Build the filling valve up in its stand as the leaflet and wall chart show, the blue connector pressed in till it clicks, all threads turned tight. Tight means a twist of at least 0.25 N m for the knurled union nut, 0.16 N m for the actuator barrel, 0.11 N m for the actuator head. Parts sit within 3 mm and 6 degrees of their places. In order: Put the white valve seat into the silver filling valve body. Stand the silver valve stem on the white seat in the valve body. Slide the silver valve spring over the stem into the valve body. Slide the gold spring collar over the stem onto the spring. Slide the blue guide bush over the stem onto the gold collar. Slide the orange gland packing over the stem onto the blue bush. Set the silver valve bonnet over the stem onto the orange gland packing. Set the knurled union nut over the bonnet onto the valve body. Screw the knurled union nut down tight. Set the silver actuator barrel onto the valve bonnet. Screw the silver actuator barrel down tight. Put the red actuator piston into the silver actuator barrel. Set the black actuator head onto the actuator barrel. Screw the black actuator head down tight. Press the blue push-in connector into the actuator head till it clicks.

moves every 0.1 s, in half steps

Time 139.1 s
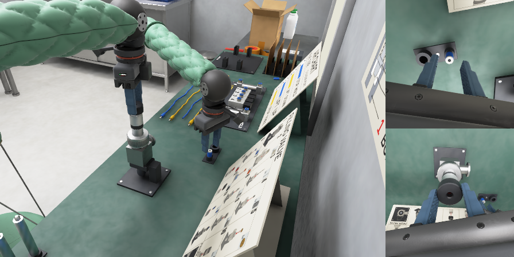C534 R466590407500600500522500598040e402525297 L518637428500600500427500432039e436562523

R498500500500604500500e495470522
R498500500500606500500
R498500500500604500500
R498500500500604500500e493466528
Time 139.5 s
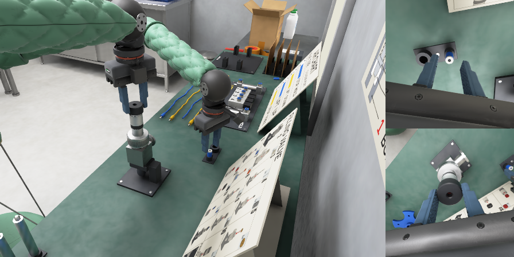C534 R466590407501600501578499563040e398517300 L518637428500600500427500432039e436562523

R498500502500606500500
R498500502500606500500
R498500502500598500500
R498500500500560500500
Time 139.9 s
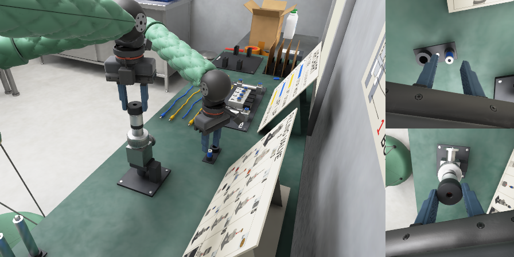C534 R466590407501600500599499486040e394507305 L518637428500600500427500432039e436562523

R498500502500522500500
R498500500500504500500
Re511504511
hold
